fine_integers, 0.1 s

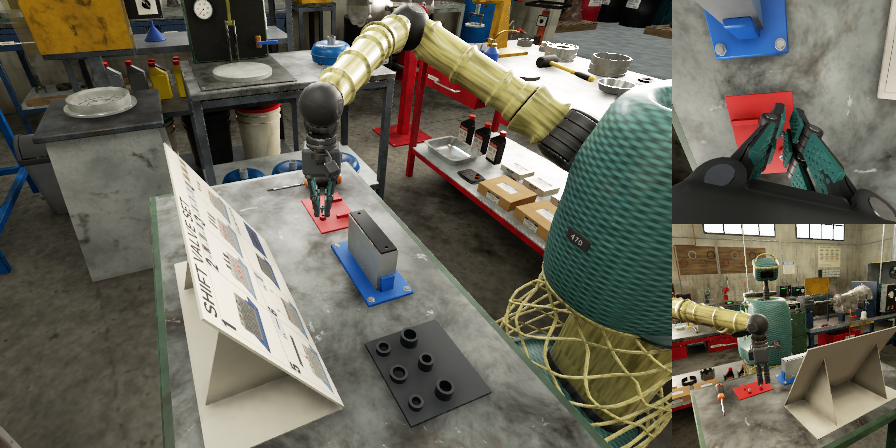R 708 -231 55, 1 3 -100, 97 -24 0, 10. Camera 876 511 554, -21 -78 -59, -97 26 1
70848,-23055,5462,-24621,-19270,-352,955

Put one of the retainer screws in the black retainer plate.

70499,-22393,7088,-21988,-22184,-315,686
